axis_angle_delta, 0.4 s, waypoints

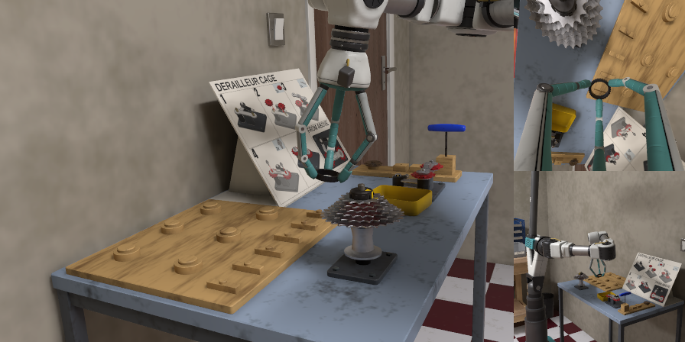R 446 -187 114, 20 2 -98, 97 -13 19, 41, tips 0 -26 199, 24 14 199, -23 13 199. Camera 110 588 322, 51 -83 -23, -86 -51 -7

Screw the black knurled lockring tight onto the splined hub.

position: -6.7 7.5 4.1; rotation: -0.18 0.10 0.98 23.3; gripper: 2.6; thumb: 0.0 1.0 -0.2; index: -1.3 -0.8 -0.3; middle: 1.3 -0.8 -0.3
